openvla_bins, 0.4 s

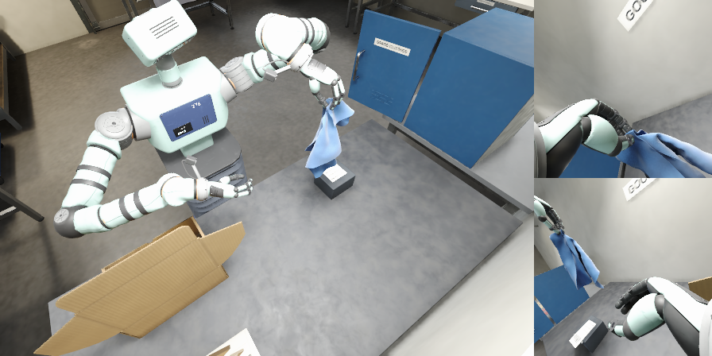R -64 5 788, 63 -36 69, 75 48 -45, 19, tips 13 23 104, 18 54 105, 3 55 105. L 152 -180 654, 30 65 69, -86 -12 49, 1, tips 13 -34 103, 18 -48 104, 3 -48 104. Base. Camera 925, -7 -60 -79

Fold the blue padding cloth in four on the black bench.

128 128 128 128 128 128 59 128 128 128 128 128 128 128 128 128 128 128 128 128 128 128 0 128 128 128 128 128 128 128 128 128 128 128 128
